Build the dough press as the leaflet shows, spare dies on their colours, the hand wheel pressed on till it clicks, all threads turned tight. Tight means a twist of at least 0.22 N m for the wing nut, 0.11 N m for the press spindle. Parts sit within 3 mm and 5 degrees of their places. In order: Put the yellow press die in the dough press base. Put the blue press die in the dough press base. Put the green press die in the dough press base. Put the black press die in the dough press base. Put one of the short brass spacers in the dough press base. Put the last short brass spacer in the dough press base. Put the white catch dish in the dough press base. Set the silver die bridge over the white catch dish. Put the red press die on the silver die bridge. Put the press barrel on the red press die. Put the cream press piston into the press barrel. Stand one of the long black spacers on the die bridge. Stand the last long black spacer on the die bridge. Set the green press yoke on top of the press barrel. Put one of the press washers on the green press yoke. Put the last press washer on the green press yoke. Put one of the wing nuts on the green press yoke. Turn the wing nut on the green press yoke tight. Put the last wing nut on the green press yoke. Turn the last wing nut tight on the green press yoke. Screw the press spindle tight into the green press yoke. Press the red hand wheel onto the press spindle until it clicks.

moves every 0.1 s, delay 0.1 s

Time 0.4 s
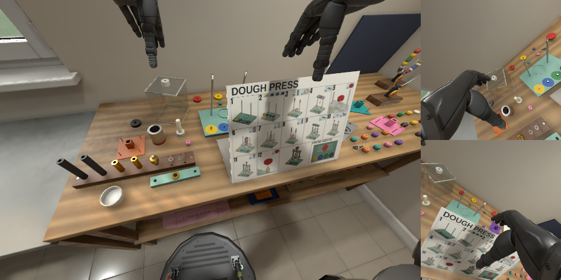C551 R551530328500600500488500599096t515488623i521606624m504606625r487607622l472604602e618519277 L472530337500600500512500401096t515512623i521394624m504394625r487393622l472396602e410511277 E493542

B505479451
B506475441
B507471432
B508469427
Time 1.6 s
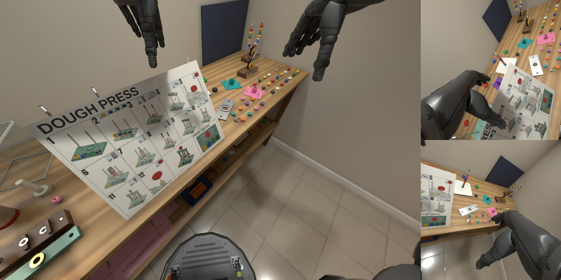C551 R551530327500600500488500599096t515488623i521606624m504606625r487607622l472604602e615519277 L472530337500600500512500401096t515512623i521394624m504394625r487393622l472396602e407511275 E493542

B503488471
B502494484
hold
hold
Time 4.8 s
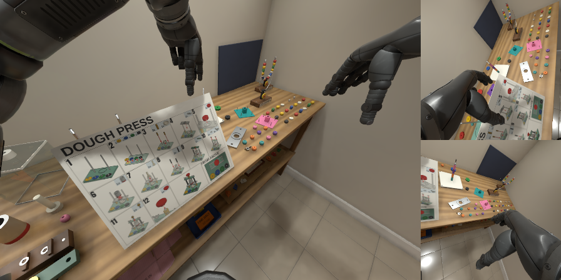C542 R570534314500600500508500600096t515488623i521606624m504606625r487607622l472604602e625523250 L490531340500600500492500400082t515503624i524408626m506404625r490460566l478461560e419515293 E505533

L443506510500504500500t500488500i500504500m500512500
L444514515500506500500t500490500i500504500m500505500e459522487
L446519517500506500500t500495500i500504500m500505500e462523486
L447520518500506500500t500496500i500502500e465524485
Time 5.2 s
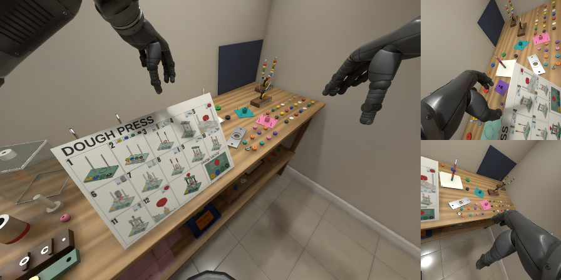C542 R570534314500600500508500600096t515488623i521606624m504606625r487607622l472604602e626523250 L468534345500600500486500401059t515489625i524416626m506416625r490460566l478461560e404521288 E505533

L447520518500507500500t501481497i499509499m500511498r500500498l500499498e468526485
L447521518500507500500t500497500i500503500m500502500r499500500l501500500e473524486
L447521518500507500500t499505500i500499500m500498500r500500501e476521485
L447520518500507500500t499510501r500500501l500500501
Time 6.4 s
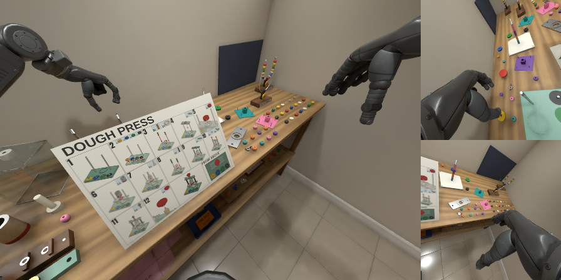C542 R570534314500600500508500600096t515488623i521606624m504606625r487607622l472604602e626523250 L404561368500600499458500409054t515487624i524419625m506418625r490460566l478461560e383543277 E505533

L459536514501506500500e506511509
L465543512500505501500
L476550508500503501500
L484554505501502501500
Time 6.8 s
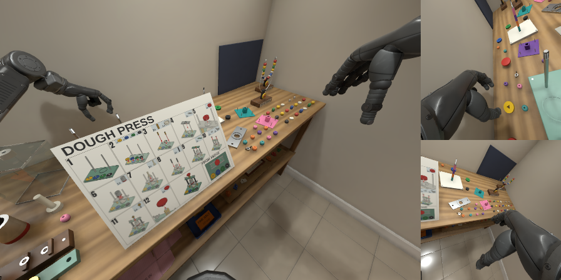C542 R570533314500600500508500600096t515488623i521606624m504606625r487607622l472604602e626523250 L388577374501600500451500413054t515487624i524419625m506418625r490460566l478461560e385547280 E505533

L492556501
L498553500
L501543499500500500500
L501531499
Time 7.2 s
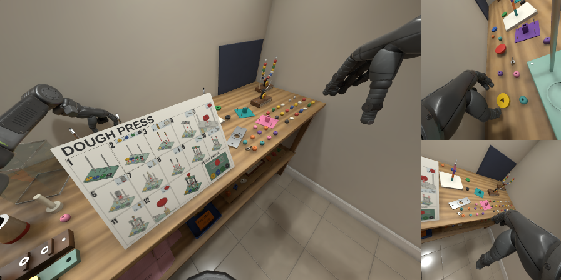C542 R570533314500600500508500600096t515488623i521606624m504606625r487607622l472604602e626523250 L385599375500600500450500413054t515487624i524419625m506418625r490460566l478461560e385557280 E505533

L501516499
hold
hold
hold
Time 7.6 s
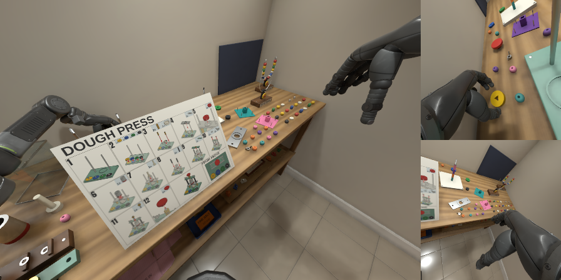C542 R570533314500600500508500600096t515488623i521606624m504606625r487607622l472604602e626522250 L385606375500600500450500413054t515487624i524419625m506418625r490460566l478461560e385561280 E505533

hold
hold
L501497498
L501496498
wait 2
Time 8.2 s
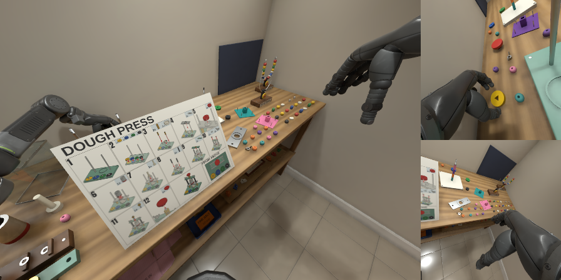C542 R570533314500600500508500600096t515488623i521606624m504606625r487607622l472604602e626523250 L385605374500600500450500413054t515487624i524419625m506418625r490460566l478461560e384561279 E505533

hold
L502506500e501499501
L502513500
L501515500
L501514499
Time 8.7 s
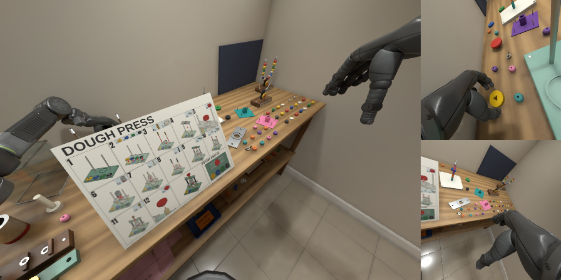C542 R570533314500600500508500600096t515488623i521606624m504606625r487607622l472604602e626523250 L385608375500600500450500413054t515487624i524419625m506418625r490460566l478461560e385561279 E505533

L501507500
L501502499
L500498499
hold
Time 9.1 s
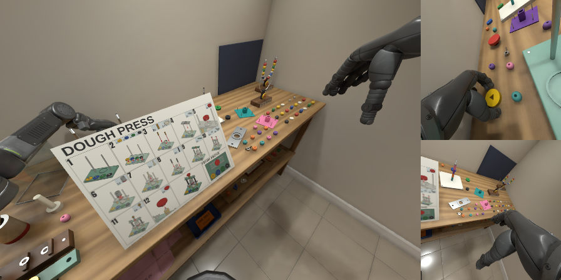C542 R570533314500600500508500600096t515488623i521606624m504606625r487607622l472604602e626523250 L385612375500600500450500413054t515487624i524419625m506418625r490460566l478461560e385562280 E505533

hold
Lt500493500i500505500m500505500
L501498499500499500500
Li500505500m500505500
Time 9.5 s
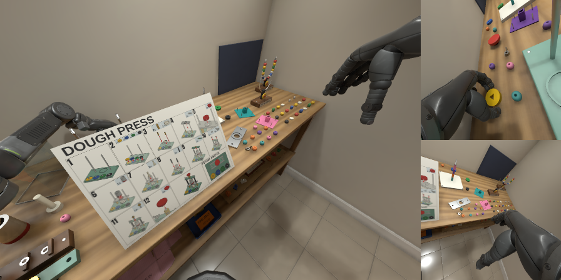C542 R570533314500600500508500600096t515488623i521606624m504606625r487607622l472604602e626523250 L385612375500600500450500413052t515486624i524420625m506419625r490460566l478461560e385562280 E505533

Lt500496500i500505500m500504500
Lt500496500i500505500m500504500
Lt500501500i500505500m500504500
Lt500497500i500502500m500501500
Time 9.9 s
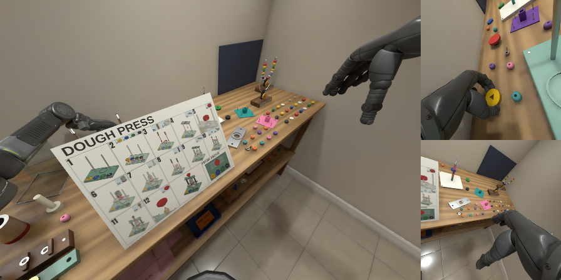C542 R570533314500600500508500600096t515488623i521606624m504606625r487607622l472604602e626523250 L385612375500600500451500413040t515481625i524426626m506425625r490460566l478461560e385562279 E505533

Lt501488498i499504499m500503499r500500498l501500498
Lt502479495i499507498m500506498r500500497
Lt502479495i499509498m500508498r500500497l501500497
Lt502480495i499512498m500510497r500500497
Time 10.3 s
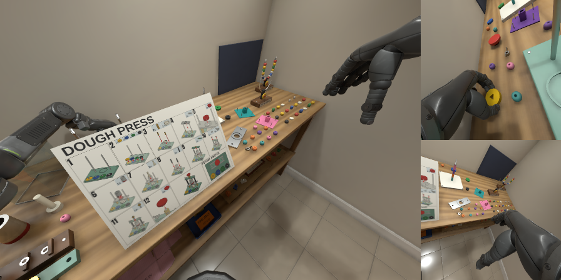C542 R570533314500600500508500600096t515488623i521606624m504606625r487607622l472604602e626523250 L385612375500600500451500413037t515478624i524426625m506426625r490460564l479461558e385562279 E505533

Lm500511497r500500497l501500497
Lr500500497
Lr500500497l500500498
Lt501480495r500499497l500500498
L501493499
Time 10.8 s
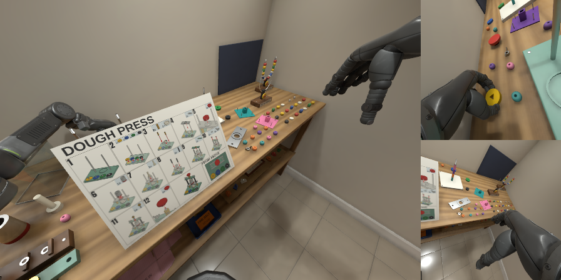C542 R570533314500600500508500600096t515488623i521606624m504606625r487607622l472604602e626523250 L385612375500600500451500413037t515479624i524427626m506426625r490460560l479461554e385562279 E505533

L501482499r500499498l500499498
L500467499
L500454499
L501444499r499499499l500499499
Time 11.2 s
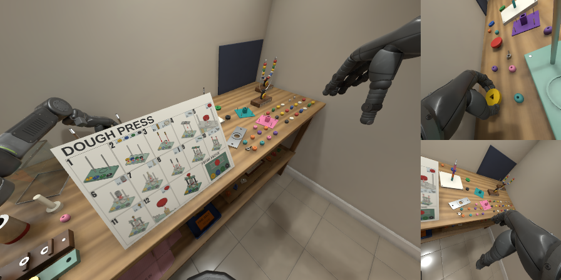C542 R570533314500600500508500600096t515488623i521606624m504606625r487607622l472604602e626523250 L385606375500600500451500413037t515479624i524427626m506426625r490459557l479460552e385560279 E505533

L502441499
L501440499
L501440498500501500500r500498499l500499499e512470511
L502440495500503500500e514468509
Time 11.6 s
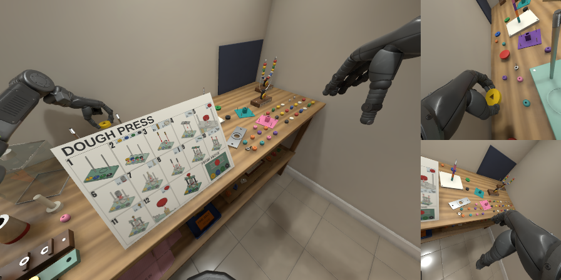C542 R570533314500600500508500600096t515488623i521606624m504606625r487607622l472604602e626523250 L385583375500600500451500413037t515479624i524427626m506426625r490458557l478459551e386551282 E505533

L504441490500506501500e514468508
L506448481500510501500e507475502
L510460472500515500500e496484493
L510474466500518500500
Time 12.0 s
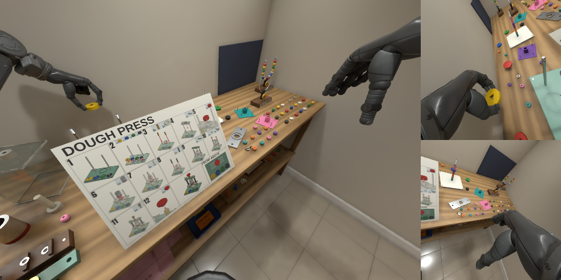C542 R570534314500600500508500600096t515488623i521606624m504606625r487607622l472604602e626523250 L386561371500600500444500417037t515479624i524427626m506426625r490457556l478458551e391539284 E505533

L511487464500520500500
L511495463500521500500
L512499463499521500500
L512499463499520500500
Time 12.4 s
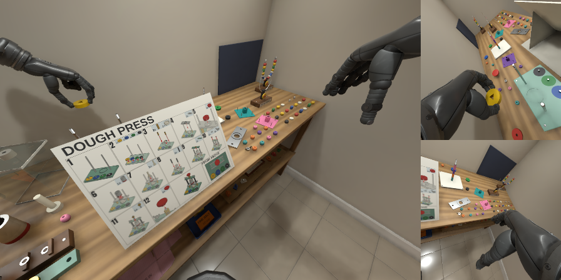C542 R570533314500600500508500600096t515488623i521606624m504606625r487607622l472604602e626523250 L390554358500600501424500435037t515479624i524427626m506426625r490457556l478458551e384539277 E505533

L512499464499520499500
L512499464500520499500
L512500464500521499500
L512500463500520500500
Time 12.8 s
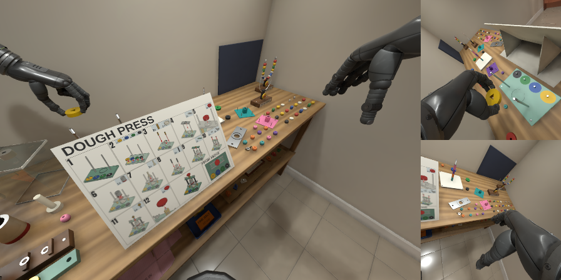C542 R570533314500600500508500600096t515488623i521606624m504606625r487607622l472604602e626523250 L395554343500600501409500459037t515479624i524427626m506426625r490457556l478458551e379543271 E505533

L513500463499520500500e490504484
L513501463499520500500
L512502464499521499500
L512511465499520499500
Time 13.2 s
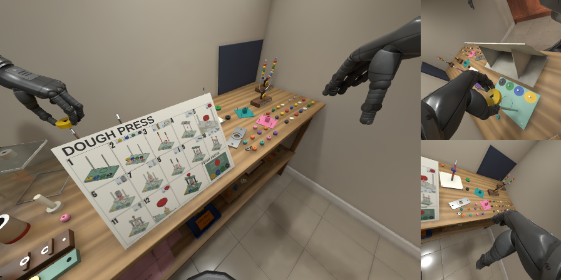C542 R570534314500600500508500600096t515488623i521606624m504606625r487607622l472604602e626523250 L399554329500600501401500486037t515479624i524427626m506426625r490457556l478458551e375545264 E505533

L511524466499519500500
L509538471500516500500
L507549480500511499500
L504556488499506499500
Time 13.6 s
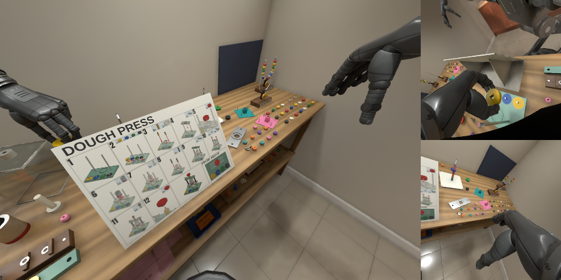C542 R570534314500600500508500600096t515488623i521606624m504606625r487607622l472604602e626523250 L403563316499600501401499512037t515479624i524427626m506426625r490457556l478458551e370550256 E505533

L502558494
L501557498
L501555499
L501547499
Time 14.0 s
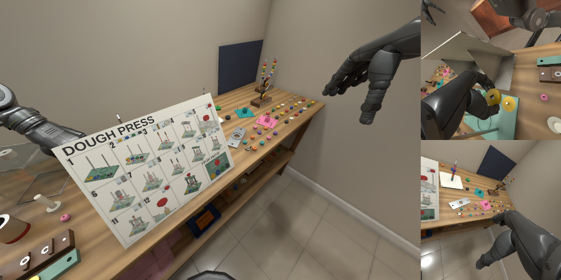C542 R570534314500600500508500600096t515488623i521606624m504606625r487607622l472604602e626523250 L404586313500600500401500517037t515479624i524427626m506426625r490457556l478458551e368555249 E505533

L501536499
L501522500501500500500
L500509499
hold
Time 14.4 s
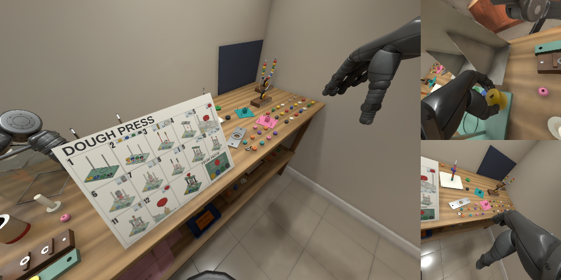C542 R570534314500600500508500600096t515488623i521606624m504606625r487607622l472604602e626523250 L405602313500600500401500517037t515479624i524427626m506426625r490457556l478458551e367556247 E505533

L501498499
hold
hold
hold
L500499500
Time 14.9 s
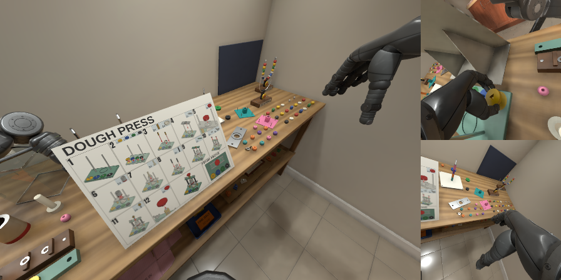C542 R570534314500600500508500600096t515488623i521606624m504606625r487607622l472604602e626523250 L404602313500600500401500517037t515479624i524427626m506426625r490457556l478458551e367556246 E505533

L498499501499500499500
L498500501
L499501500
L501503499
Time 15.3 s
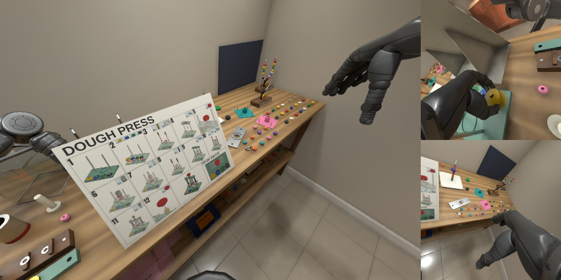C542 R570534314500600500508500600096t515488623i521606624m504606625r487607622l472604602e626523250 L404603314501600499401501517037t515479624i524427626m506426625r490457556l478458551e367557247 E505533

L501504499
L501504499
L500504500
L500504500
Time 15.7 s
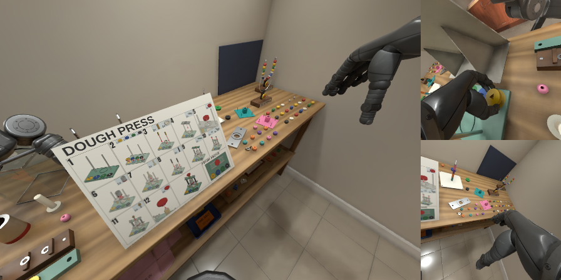C542 R570534314500600500508500600096t515488623i521606624m504606625r487607622l472604602e626523250 L404605314501600499401501517037t515479624i524427626m506426625r490457556l478458551e367557247 E505533

L501505499
L501505499
L501505499
L500503499
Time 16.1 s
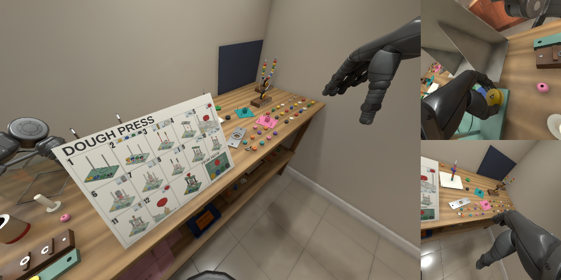C542 R570534314500600500508500600096t515488623i521606624m504606625r487607622l472604602e626523250 L404607314501600499401501517037t515479624i524427626m506426625r490457556l478458551e367557247 E505533

L501501499
hold
hold
R493503504500498500500 Lt501490498i499506499m500505499
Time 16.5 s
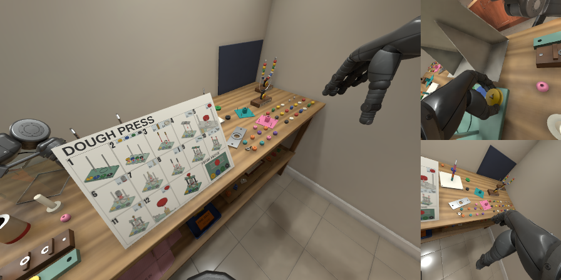C542 R570534314500600500508500600096t515488623i521606624m504606625r487607622l472604602e626523250 L404608314501600499401501517037t515479624i524427626m506426625r490457556l478458551e367557247 E505533

R483507510500496500500 L500500499t500501500i500501500m500501500
R472512518500493500500 L500500500i500499500m500499500
R464515524500492500500 Lt500501500i500498500m500498500
R460517527500491500500 Lt500501500i500497500m500497500
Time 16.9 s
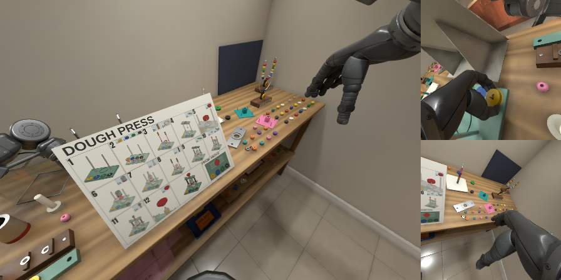C542 R562537319500600500501500600096t515488623i521606624m504606625r487607622l472604602e623522255 L404608314501600499401501517040t515481624i524426626m506425625r490457556l478458551e367558247 E505533

R458517528501490500500 Lt500502500i500497500m500497500
R459517526501490501500e477498527 Lt500509500i500493500m500493500r500502504l500502503
R461516525501491501500 L501497499t500510500m500495500r500501503l500501503
R470512519500493501500 L501488498t500509500r500502507l501502506
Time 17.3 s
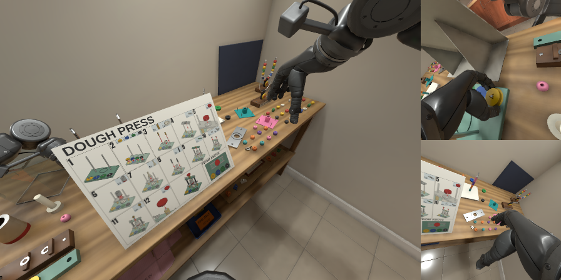C542 R545544331500600500488500599096t515488623i521606624m504606625r487607622l472604602e614522267 L404608314501600499401501517051t515485624i524420626m506419625r490458558l478459552e368558247 E505533

R479509513500495500500 L501476499t500503500r500500504l501501503
R490504506 L504460501500497500500t500499500r500500504
R497501501501499500500 L507450502500493500500r500500502l500500502
L512446505500487500500t500498500r500500502
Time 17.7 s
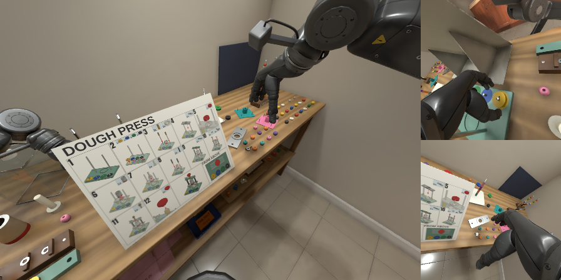C542 R537548336501600499482501598096t515488623i521606624m504606625r487607622l472604602e608522273 L404600314501600499401501516057t515490624i524418626m506418625r490459563l478460556e368557247 E505533

L515448507500483500500r500500502e500492503
L517451508500480500500r500501501l500500502e501491505
L517452509500479500500r500501501e502492507
L516453508500480500500r500501501l501500501e502491509
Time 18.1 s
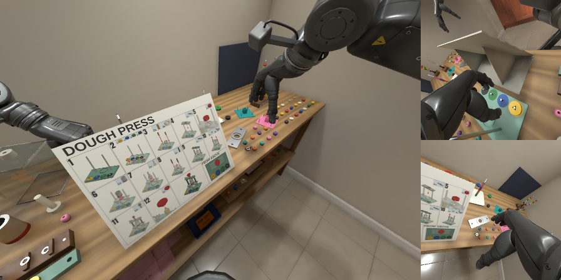C542 R537548336500600500482500598096t515488623i521606624m504606625r487607622l472604602e608522273 L410577318501600500400501490056t515489624i524418626m506418625r490459565l478460559e368554248 E505533

R501498499 L516453508500480500500
L517453508500480500500
L517453509500479500500
L517452509500480500500
